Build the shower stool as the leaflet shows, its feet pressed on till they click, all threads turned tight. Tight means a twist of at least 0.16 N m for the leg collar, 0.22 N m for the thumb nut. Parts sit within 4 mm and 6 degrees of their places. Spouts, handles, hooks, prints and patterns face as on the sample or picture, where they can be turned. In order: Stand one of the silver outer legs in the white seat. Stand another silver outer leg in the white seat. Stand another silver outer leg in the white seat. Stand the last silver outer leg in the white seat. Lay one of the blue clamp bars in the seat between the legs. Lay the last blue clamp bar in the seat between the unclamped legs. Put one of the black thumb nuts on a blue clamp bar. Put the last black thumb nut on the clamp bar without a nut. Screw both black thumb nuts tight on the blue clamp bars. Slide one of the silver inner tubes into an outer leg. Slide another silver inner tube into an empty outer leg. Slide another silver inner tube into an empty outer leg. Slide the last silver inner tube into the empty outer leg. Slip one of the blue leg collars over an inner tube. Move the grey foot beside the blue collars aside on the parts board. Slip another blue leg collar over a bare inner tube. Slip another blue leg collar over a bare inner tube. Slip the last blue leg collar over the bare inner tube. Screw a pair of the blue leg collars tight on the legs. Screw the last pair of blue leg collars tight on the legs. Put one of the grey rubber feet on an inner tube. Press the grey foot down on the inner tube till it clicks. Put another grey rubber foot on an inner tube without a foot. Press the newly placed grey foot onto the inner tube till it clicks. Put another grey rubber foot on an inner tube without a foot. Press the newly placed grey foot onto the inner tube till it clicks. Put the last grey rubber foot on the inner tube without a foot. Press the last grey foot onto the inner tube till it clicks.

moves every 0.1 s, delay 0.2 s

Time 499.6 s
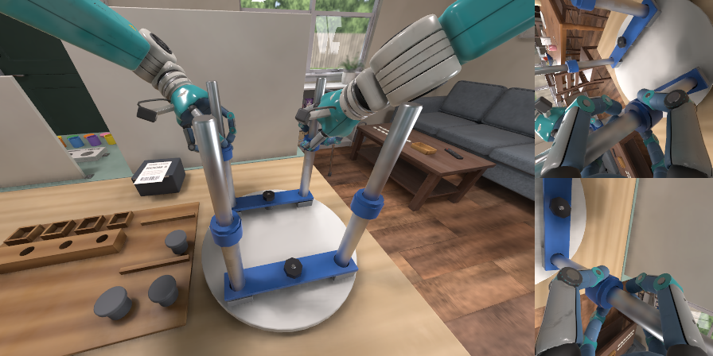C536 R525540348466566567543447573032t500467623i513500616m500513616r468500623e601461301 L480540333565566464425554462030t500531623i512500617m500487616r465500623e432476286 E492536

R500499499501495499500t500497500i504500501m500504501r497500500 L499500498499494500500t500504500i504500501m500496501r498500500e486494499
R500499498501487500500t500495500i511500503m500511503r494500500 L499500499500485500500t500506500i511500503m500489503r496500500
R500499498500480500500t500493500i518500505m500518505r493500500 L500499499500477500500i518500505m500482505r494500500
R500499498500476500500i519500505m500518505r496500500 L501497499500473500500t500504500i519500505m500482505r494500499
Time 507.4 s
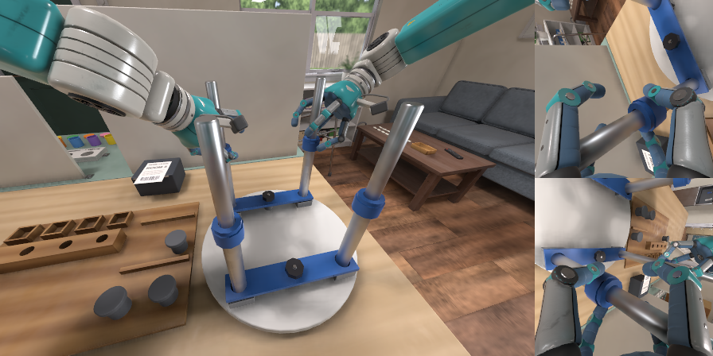C536 R524540344432566468428447544063t500461623i538500623m500538623r461500623e591467305 L478540336524566571553553434064t500539623i538500623m500461623r461500623e402472280 E492536

R501498498500484500500 L499500499500481500500
hold
hold
hold
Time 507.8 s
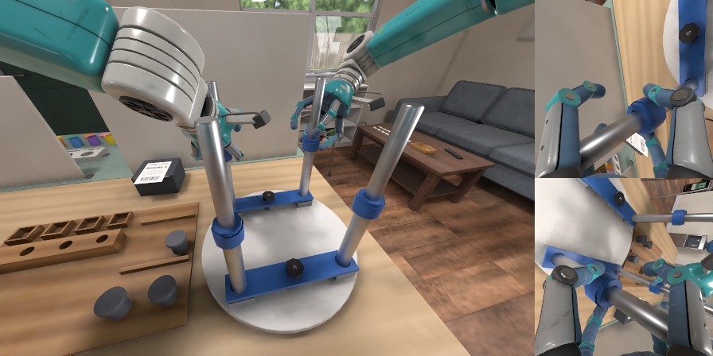C536 R524540343444566450418447522063t500461623i538500623m500538623r461500623e577476306 L477541336501566575571553453064t500539623i538500623m500461623r461500623e411477283 E492536

R501499499500501500500t500502500i498500500m500498500r502500500 L500498499t500498500i498500500m500503500r502500500
R500499499500502500500t500511500i490500500m500490500r511500500 L499498498500501500500t500489500i490500500m500511500r511500500
R500499499500502500500t500503500i496500500m500496500r504500500 L500498498500502500500t500497500i496500500m500504500r505500500
R500498499500503500500t500506499i490500498m500489498r511500498 L500499498500504500500t500494498i490500498m500510497r511500497
